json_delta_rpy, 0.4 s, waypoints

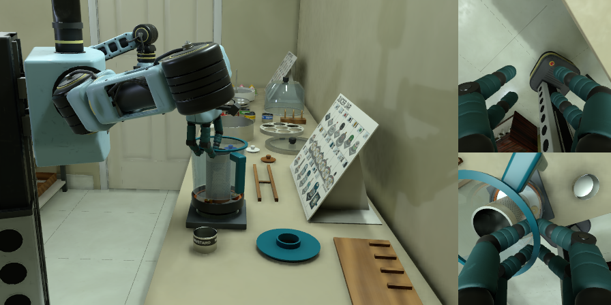R 338 -134 200, 11 10 -99, -68 -72 -14, 0, tips 18 -6 130, 19 7 130, -19 7 130, -19 -6 130. L 289 392 215, 0 0 -100, 47 -88 0, 42, tips 18 29 131, 19 -29 131, -19 -29 131, -19 29 131. Base. Camera 46 -1102 521, 32 90 -31, 94 -33 2

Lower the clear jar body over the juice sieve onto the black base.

{"right": {"position": {"x": -0.4, "y": -0.6, "z": -2.4}, "rotation": {"roll": 1.2, "pitch": -1.6, "yaw": 0.5}, "thumb": {"thumb_x": 0.1, "thumb_y": 22.5, "thumb_z": -14.1}, "index": {"index_x": 0.0, "index_y": -32.9, "index_z": -23.5}, "middle": {"middle_x": 0.0, "middle_y": -32.0, "middle_z": -22.0}, "ring": {"ring_x": 0.0, "ring_y": 32.9, "ring_z": -25.0}}, "left": {"position": {"x": -0.2, "y": 0.2, "z": 0.0}, "grip": 0.38, "thumb": {"thumb_x": 0.1, "thumb_y": 0.0, "thumb_z": 0.1}, "index": {"index_x": 0.0, "index_y": -0.2, "index_z": 0.2}, "middle": {"middle_x": 0.0, "middle_y": -0.6, "middle_z": 0.4}}}
